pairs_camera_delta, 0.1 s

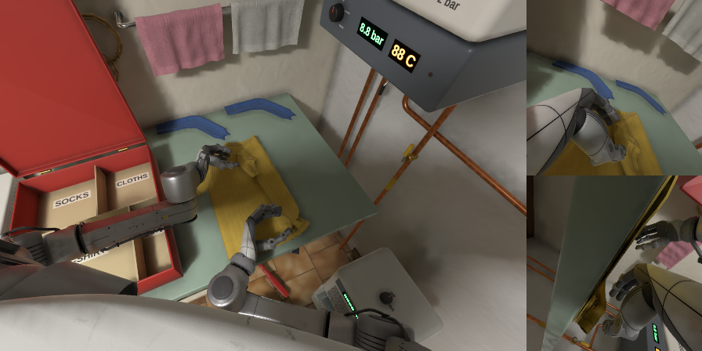R 52 133 684, 90 -31 32, -44 -75 50, 45, tips 14 21 134, 25 81 136, 6 82 135, -11 81 131. L -107 -58 801, 75 1 66, 51 61 -60, 45, tips 14 -20 134, 25 -81 136, 7 -81 135, -12 -82 132. Base. Head 14 54. Camera 687, 0 -58 -82

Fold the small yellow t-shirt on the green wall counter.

R: position x=-20 y=-2 z=-21 rotation rx=-3.4 ry=-5.8 rz=+4.2 grip=-4 thumb thumb_x=+0 thumb_y=+3 thumb_z=+0 index index_x=+0 index_y=-2 index_z=+0 middle middle_x=+0 middle_y=-2 middle_z=+0 ring ring_x=+0 ring_y=-1 ring_z=+0 | L: position x=-23 y=-5 z=-25 rotation rx=-1.5 ry=-4.0 rz=+4.5 grip=-9 thumb thumb_x=+0 thumb_y=-5 thumb_z=+0 index index_x=+0 index_y=+3 index_z=-1 middle middle_x=+0 middle_y=+1 middle_z=-1 ring ring_x=+0 ring_y=+2 ring_z=+0 | base forward=+0 left=+0 turn_left=+0.0
